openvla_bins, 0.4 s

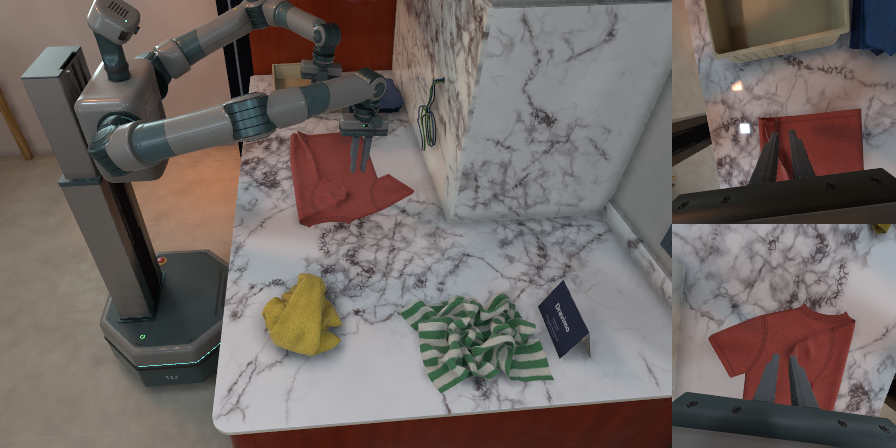R 65 -166 1465, -8 76 65, -98 4 -17, 18. L -73 -393 1723, -17 75 63, 97 3 23, 19. Base. Camera 959, -1 -75 -66

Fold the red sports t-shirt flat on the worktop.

128 128 128 128 128 128 36 110 130 128 132 145 108 59 128 128 128
